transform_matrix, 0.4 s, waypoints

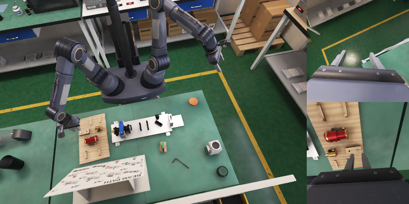R 359 -370 96, -1 0 -100, 0 -100 0, 22. L 204 540 255, 21 50 -84, 86 -50 -8, 74. Base. Camera 820 74 1049, -50 4 -87, 18 98 -6
right matrix: 1.000 -0.001 -0.006 0.359 -0.001 -1.000 0.001 -0.370 -0.006 -0.001 -1.000 0.096; gripper: 0.022
left matrix: 0.456 0.865 0.210 0.204 0.710 -0.496 0.501 0.540 0.537 -0.079 -0.840 0.255; gripper: 0.074
base: 0.000 0.000 0.000

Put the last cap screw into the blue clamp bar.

right matrix: 1.000 0.000 0.002 0.358 0.000 -1.000 0.002 -0.368 0.002 -0.002 -1.000 0.043
left matrix: 0.455 0.865 0.211 0.203 0.710 -0.496 0.500 0.540 0.537 -0.078 -0.840 0.255
base: 0.000 0.000 -0.001
